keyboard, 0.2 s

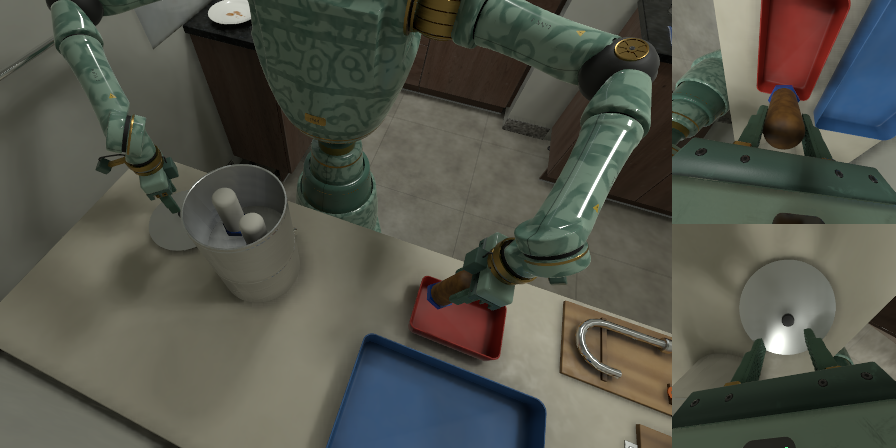R -395 662 482, 0 100 1, -38 0 92, 55. L 233 592 231, -25 96 10, -39 0 -92, 45. Base. Camera 773, 0 85 53, 100 0 0

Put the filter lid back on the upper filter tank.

R> a5 f16 w3 q12 L> x10
